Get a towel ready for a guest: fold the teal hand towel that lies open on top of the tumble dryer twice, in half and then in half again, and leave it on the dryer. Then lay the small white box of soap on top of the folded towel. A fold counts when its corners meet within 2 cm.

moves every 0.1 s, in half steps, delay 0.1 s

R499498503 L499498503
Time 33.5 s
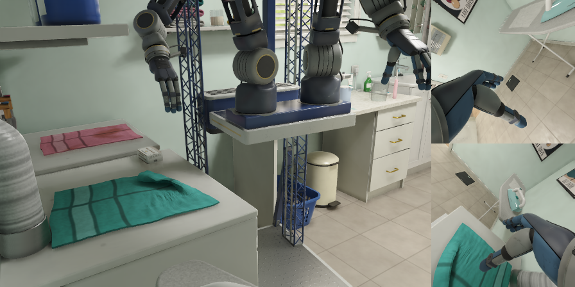C518 R466539459500600500538500408081t513490603i518589604m503590605r489590602e502438517 L600528437500600500462500592081t513510603i518411604m503411605r489410602e590438531

Lm500501500
Li498500500m500516499r500509501
Li496500500m500537488r500536496
Li496500500m501546468r502553473
Li497500500m502534463r502543457
Lr502519463
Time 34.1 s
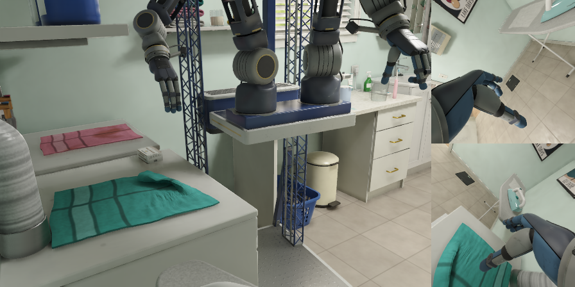C518 R466539459500600500538500408081t513490603i518589604m503590605r489590602e502438517 L600528437500600500462500592062t513510603i514411604m504460576r491464577e590438531

hold
Lm500501494r500501494
Lr500500496
Rm500499500
Ri498500500m500484499r500491501 Lr500499498
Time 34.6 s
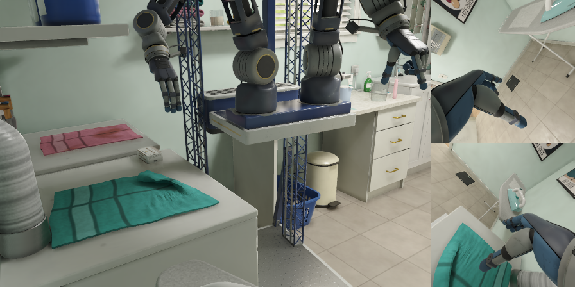C518 R466539459500600500538500408081t513490603i518589604m503589605r489590602e502438517 L600528437500600500462500592061t513511603i513411604m505464563r491467556e590438531

Ri496500500m500463488r500464495
Ri496500500m501453468r502447472
Ri497500500m502466463r502458456
Rr502482464
Rr501497483
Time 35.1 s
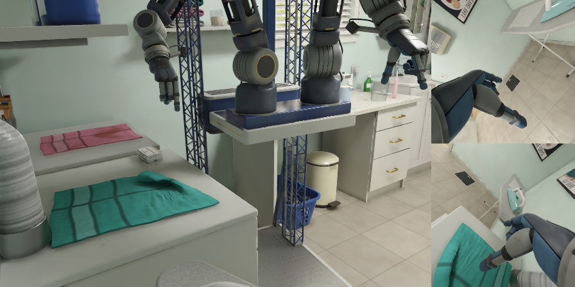C518 R466539459500600500538500408061t513490603i513589604m505537569r491534563e502438517 L600528437500600500462500592061t513511603i513411604m505464563r491466556e590438531

Rm500499494r500499494
Rm500500496r500500496
R499502503 L499502503
R499512503e500514500 L499512503e500514500
R501526502r500500499e501528502 L499524503e501528502
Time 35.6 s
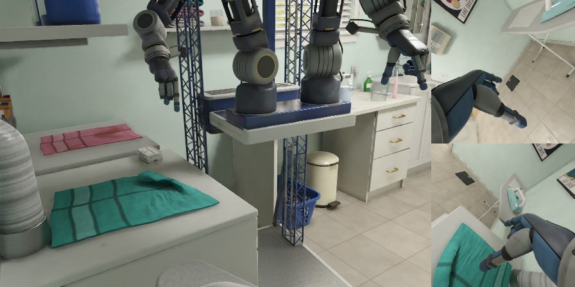C518 R466540459500600500538500408061t513489603i513589604m505537563r491534556e502439516 L600530437500600500462500592061t513511603i513411604m505464563r491466556e589439530

R501538502e501540502 L501536502e501540502
R499546503e499544498 L501546502e499544498
R499552503e495546496 L499554503e497546495
R499546503e497544499 L499546503e499544498
R500544504e498542501 L499542503e500542500
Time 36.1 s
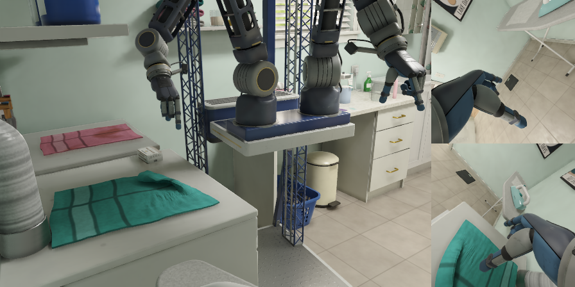C518 R466553459500600500538500408061t513489603i513589604m505537563r491534556e501451516 L600542437500600500462500592061t513511603i513411604m505464563r491466556e589450530

R499542503e500542500 L499540503e500542500
R501540502e500542500 L499542503e500542500
R501538502e503542501 L499540503e500542500
R499538503e503542501 L499538503e499542503
R499540503e500542500 L499538503e499542503
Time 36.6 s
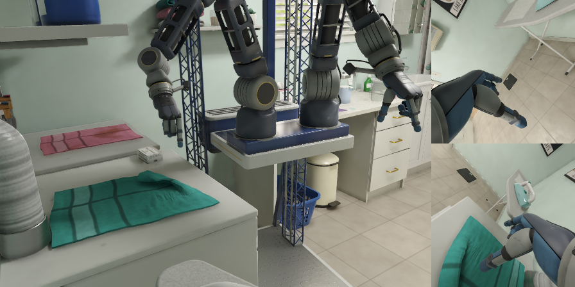C518 R466564459500600500538500408061t513489603i513589604m505537563r491534556e501463516 L600554437500600500462500592061t513511603i513411604m505464563r491466556e589462530

R499538503e500542500 L499538503e501542502
R499540503e500542500 L501540502e500542500
R499540503e500542500 L501540502e500542500
R501534502e504540502 L499534503e500540504
R501522502e508532505 L500520504e502534508
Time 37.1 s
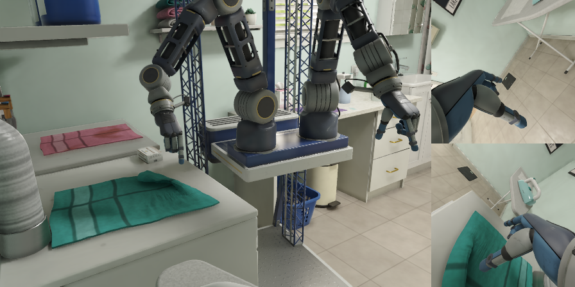C518 R466575459500600500538500408061t513489603i513589604m505537563r491534556e501474516 L600565437500600500462500592061t513511603i513411604m505464563r491466556e589473530

Re507516503 L499506503e501518506
hold
R499498503
hold
hold
R492502507499508498500t500501500i500499500 L475504501500508500500t500499500i500501500
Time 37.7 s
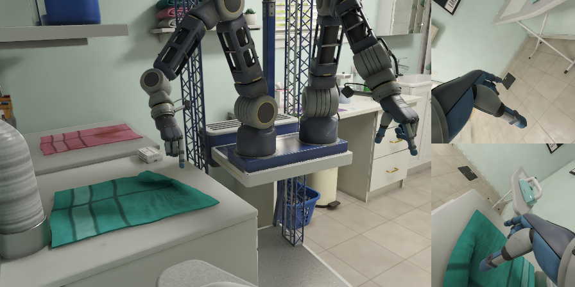C518 R466576459500600500538500408061t513489603i513589604m505537563r491534556e502476517 L600566437500600500462500592061t513511603i513411604m505464563r491466556e589475531

R484502512501516497500t500507502i500493502m500500499r500500499 L446506500501516497500t500493502i500507502m500500499r500500499
R476504519501520495500t500504501i500497501m500500499r500501500 L427508500501520497500t500496501i500503501r501500500
R475504520501524495500t500504501i500497501r500500501 L417508499501524497500t500496501i500503501
R470504520501526495500t500505501i500494501r501500500 L407510498500528496500t500495501i500506501r500500499
R469504521501530495500t500504500i500496500m500500501r500499500 L397512497500530496500t500496500i500504500m500500501r499500500
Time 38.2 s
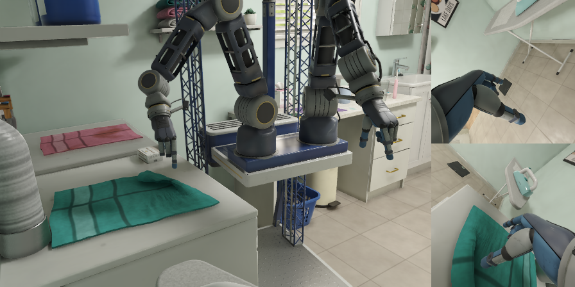C518 R461577462504600501522500402053t513495605i513584605m505537562r492534556e501476517 L584568436502600501478500598053t513505605i513416605m505464562r492466556e585476529

R466506525500532493500t500510502i500491502m500500499r500500499 L389512497501530497500t500490502i500509502m500500499r500500499
R464506526500534493500t500502499i500499499m500500501r499500500 L383514496501532497500t500498499i500501499m500500501r500500501
R461506528499536491500t500504500i500495500m501500500 L376514496500536496500t500496500i500505500m501500500r501500500
R461506528499536491500t500513500i500486500m500500498r500500498 L372516498499538494500t500487500i500514500m500500498r500500498
R459508529499538491500t500499500i500501500m500500501r501500500 L370514497499538494500t500501500i500499500m500499500r499500500
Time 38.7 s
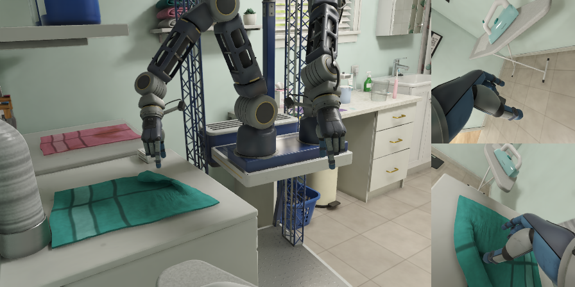C518 R451579468511599499491500400041t513503605i513575606m506537562r491534555e498477519 L552572434507600499509500600040t513497605i513425606m505464562r492466555e577479522

R459508529498538492500t500507500i500494500m500500499r500500499 L367514496500538496500t500493500i500506500m500500499r500500499
R460508531498538492500t500497499i500505499m500500501r500500501 L364516496498540497500t500503499i500495499m500500501r500500501
R459506532498540492500t500503500i500497500m500500499r500501500 L364516496498540497500t500497500i500503500m500501500
R459506529496540493500t500498499i500502499m500500501r500500501 L364516496498540497500t500502499i500498499m500500501r500500501
R460508531496538493500t500504499i500496499m499500500 L369516495496538498500t500496499i500504499
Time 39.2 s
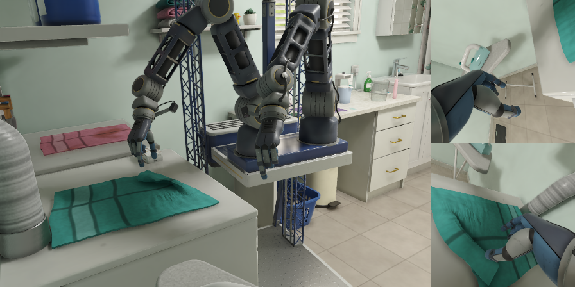C518 R440582476517598492456500410033t513508605i513571606m505537561r492534555e495478520 L516576433511599495544499590033t513492605i513429606m505464562r492466555e566488510

R462508530495536491500t501516498i501485498m500500498r500500498 L370516497495538496500t501484498i501515498m500500498r500500498
R462506530496536493500t500500499i500499500m500500501r500500501 L374516497495536496500t500500499i500501500m500500501r500500501
R464506529494536494500t499499500i499502500r500500501 L380514498496534498500t499501500i499498500m500500501r500500501
R467506527495534496500t499497500i499504500 L387514498496534498500t499503500i499496500e463568450
R468506524495532496500 L393512497496532498500
